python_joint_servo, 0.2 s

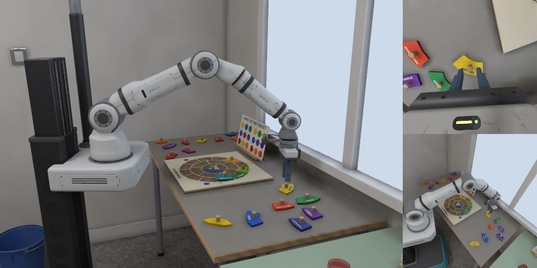R joints -3 59 71 0 51 -1, 726 40 57, -1 0 -100, -7 100 0, 30. Torso joints 483. Base. Camera 482 -1238 575, -6 96 -26, 100 6 -2
arm.servo_j([-0.060, 1.024, 1.244, 0.002, 0.882, -0.009])
arm.gripper.move(0.030)
torso.move(0.483)
base.move(0.000, 0.000, 0.000)

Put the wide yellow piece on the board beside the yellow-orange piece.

arm.servo_j([-0.060, 1.036, 1.236, 0.001, 0.877, -0.008])
